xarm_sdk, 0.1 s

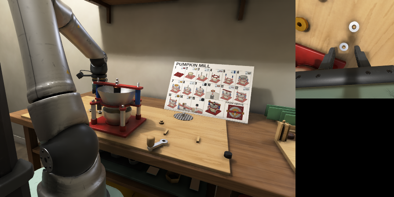R 426 230 862, 1 0 -100, 86 50 1, 45. Base. Camera -199 -274 1117, 89 37 -26, 39 -92 5
arm.set_servo_cartesian([426.3, 230.0, 861.7, 179.7, 0.1, 120.2])
arm.set_gripper_position(347)
base.move(0.0, 0.0, 0.0)

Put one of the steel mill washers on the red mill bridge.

arm.set_servo_cartesian([426.3, 230.0, 855.7, 179.7, 0.1, 120.1])
base.move(0.0, 0.1, 0.0)
